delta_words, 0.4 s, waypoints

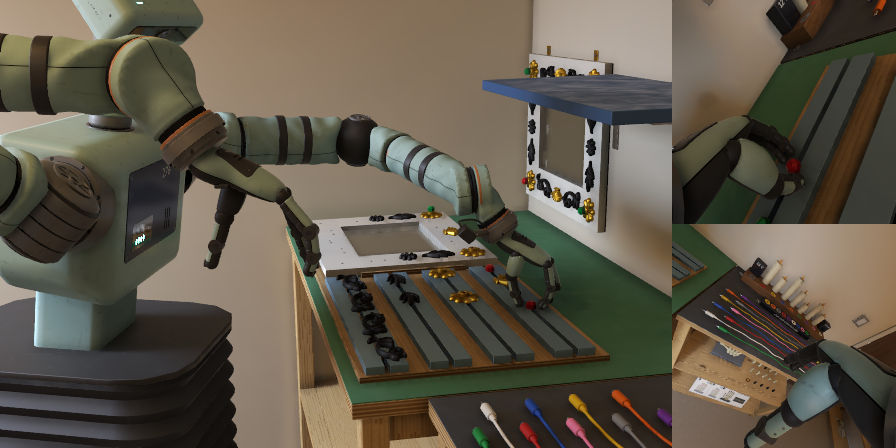R -80 233 786, 0 100 0, 98 0 -21, 81, tips 13 -10 103, 18 89 104, 3 90 105. L 297 462 1288, 0 100 0, -97 0 25, 21, tips 12 -22 104, 20 -57 105, 6 -56 105. Base. Camera 495, -1 24 97, 100 3 0

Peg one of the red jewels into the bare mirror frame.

R right 0 L right 0 close 10t500495500i500504500m500506500 B500500500
